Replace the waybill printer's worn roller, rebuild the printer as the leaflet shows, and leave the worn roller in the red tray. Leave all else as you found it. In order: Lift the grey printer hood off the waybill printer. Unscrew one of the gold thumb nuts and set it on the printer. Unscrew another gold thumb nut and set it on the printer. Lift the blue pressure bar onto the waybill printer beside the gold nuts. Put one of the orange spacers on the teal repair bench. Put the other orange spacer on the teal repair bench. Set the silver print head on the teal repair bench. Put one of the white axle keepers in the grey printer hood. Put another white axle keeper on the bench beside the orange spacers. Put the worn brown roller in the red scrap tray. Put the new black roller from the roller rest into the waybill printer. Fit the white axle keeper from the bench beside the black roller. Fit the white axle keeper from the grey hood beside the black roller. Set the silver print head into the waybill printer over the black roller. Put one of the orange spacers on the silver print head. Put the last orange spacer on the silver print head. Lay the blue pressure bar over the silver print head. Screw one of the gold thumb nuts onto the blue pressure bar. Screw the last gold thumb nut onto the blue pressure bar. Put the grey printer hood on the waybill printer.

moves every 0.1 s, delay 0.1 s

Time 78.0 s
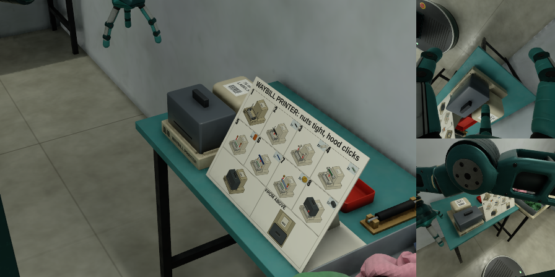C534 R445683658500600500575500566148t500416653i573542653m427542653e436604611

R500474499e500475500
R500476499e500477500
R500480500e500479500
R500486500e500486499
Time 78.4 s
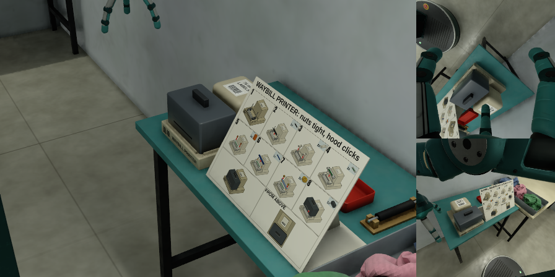C534 R445670658500600500575500566148t500416653i573542653m427542653e436593611

hold
R500499500
hold
hold
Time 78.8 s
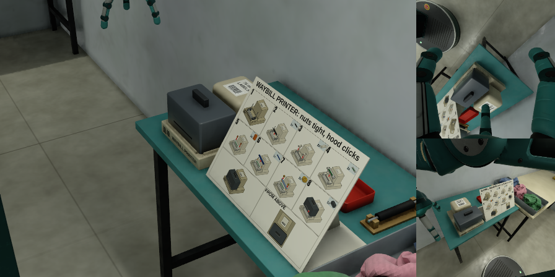C534 R445668658500600500575500566148t500416653i573542653m427542653e436590611

hold
R497503504503496500500t500503500i498499500m502499500
R494508509506492500500t500508500i493496500m507496500
R490512515509487500500t500512500i490494500m510494500
R491510512507489500500t500510500i490495500m510495500
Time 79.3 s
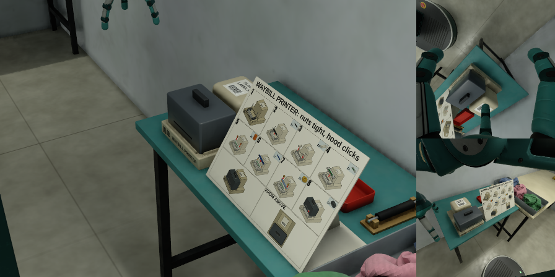C534 R444669659500600503573498569148t500418653i571541653m429541653e435590611

R496504505t500508500i491495500m509495500
Rt500505500i491495500m509495500
Rt500505500i492495500m508495500
Rt500506500i497498500m503498500
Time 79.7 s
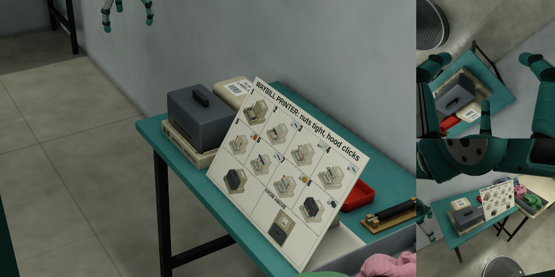C534 R442672663499599510564493576121t500431653i559534653m441534653e433592612

Rt500503500
Rt500508501i485491500m515491500
Rt500498500i499500500m501500500
Rt500502499i501501499m499501499
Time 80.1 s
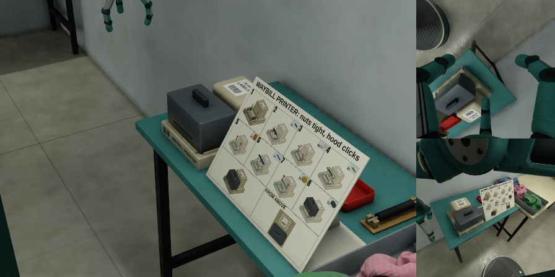C534 R442672663499599510564493576105t500437653i552530653m448530653e433592612

Rt500500499
R500501500501499500500
R501503502502498500500
R501505504503496500500
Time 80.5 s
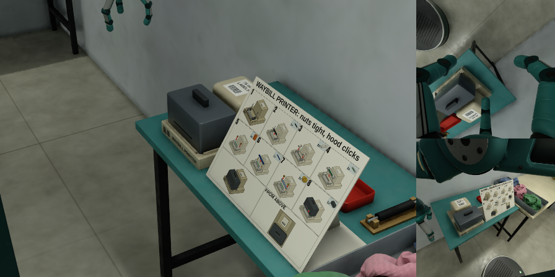C534 R442672663499599510564493576105t500439652i552530652m448530652e433592612

R502508504503495499500
R502511505504493499500
R503514507506491499500
R503516507507489498500e498523496
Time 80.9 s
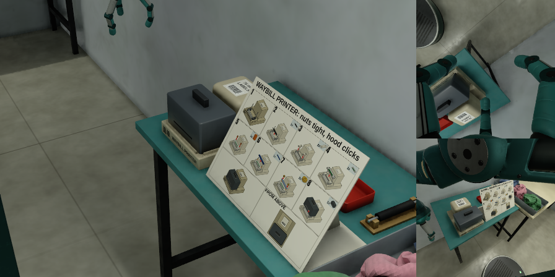C534 R442675665499599515559489580105t500439652i553530652m447530652e433597611

R502517506507488497500e496527495
R501518506507486497500e495528491
R501519505508484497500
R501520503508483497500
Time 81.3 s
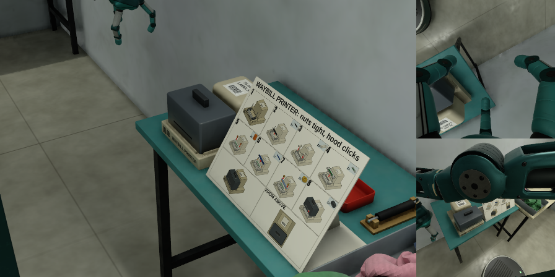C534 R443682668498597524544479587105t500439652i553530652m447530652e431607608

R500520500508482497500
R499521497508481496500
R498521493507480495500
R497519489507479494500
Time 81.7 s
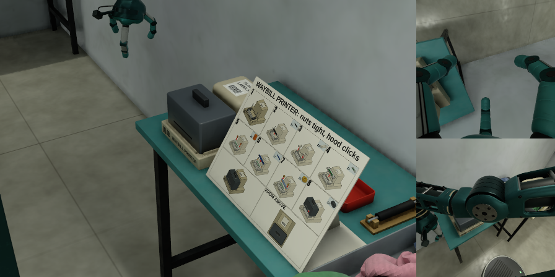C534 R443692669494593536514465593105t500439652i553530652m447530652e429622602

R496518485506478494500
R495518480505478494500
R495516476504478493500
R495514472503478492500
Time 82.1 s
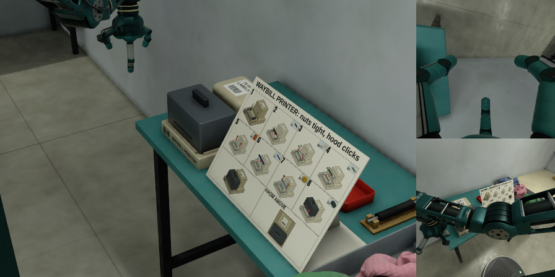C534 R442699664490591541484458589105t500439652i553530652m447530652e424639591

R495512468502477492500
R495509463501478492500
R496507460499479491500
R497505457498480491500
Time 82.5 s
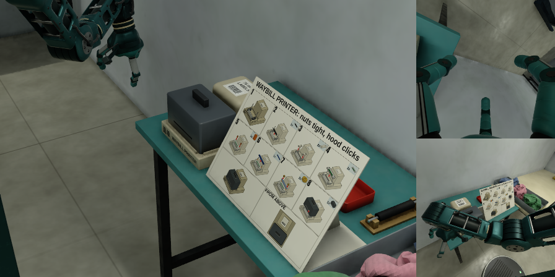C534 R439705650486590540451458576105t500439652i553530652m447530652e419652576

R498503453497481491500
R501501449496484491500
R503500447495487491500
R505498444494490490500
